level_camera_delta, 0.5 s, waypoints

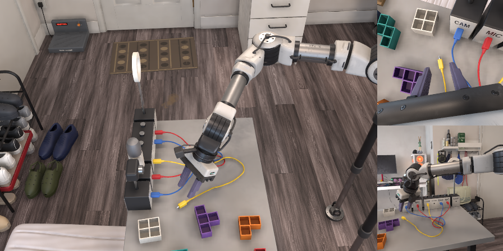R -41 950 658, -41 87 -29, -57 0 82, 40. Camera 1823, -3 72 70, 100 4 0

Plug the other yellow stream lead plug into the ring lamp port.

R505512500500500500484
